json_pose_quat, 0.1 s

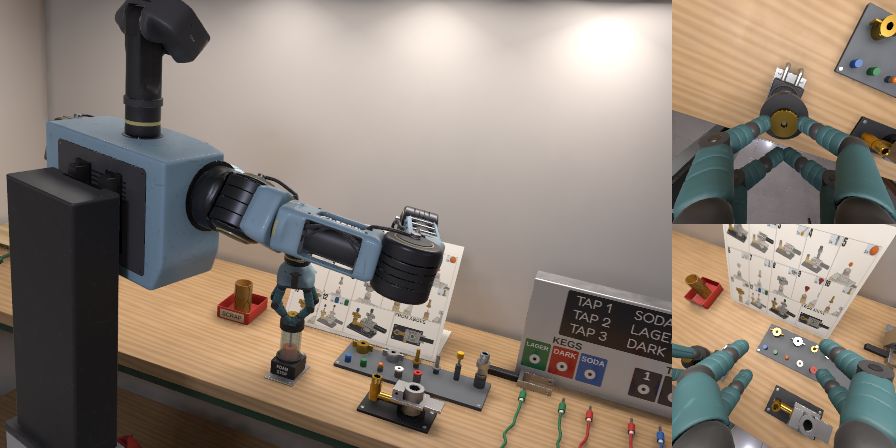R 522 -274 1135, 48 42 -77, 65 -76 0, 72, tips 19 -44 131, 19 44 131, -19 44 131, -19 -44 131. L 394 -103 1014, 0 0 -100, 57 -82 0, 23, tips 18 20 130, 19 -20 131, -19 -6 126, -19 5 126. Base. Camera -719 -968 1730, 78 54 -33, 60 -79 11
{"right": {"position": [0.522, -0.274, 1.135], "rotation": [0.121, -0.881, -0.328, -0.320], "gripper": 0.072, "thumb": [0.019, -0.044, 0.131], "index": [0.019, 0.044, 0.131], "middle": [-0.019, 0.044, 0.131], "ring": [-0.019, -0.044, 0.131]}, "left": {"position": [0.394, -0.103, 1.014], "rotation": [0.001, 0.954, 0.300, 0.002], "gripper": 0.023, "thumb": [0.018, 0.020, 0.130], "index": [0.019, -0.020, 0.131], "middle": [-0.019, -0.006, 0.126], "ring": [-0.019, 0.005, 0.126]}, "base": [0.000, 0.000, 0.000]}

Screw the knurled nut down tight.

{"right": {"ring": [-0.019, -0.045, 0.131]}, "left": {"position": [0.394, -0.102, 1.014], "rotation": [0.000, 0.964, 0.267, 0.001], "gripper": 0.027, "thumb": [0.018, 0.023, 0.130], "index": [0.019, -0.023, 0.131], "middle": [-0.019, -0.009, 0.126], "ring": [-0.019, 0.008, 0.126]}}
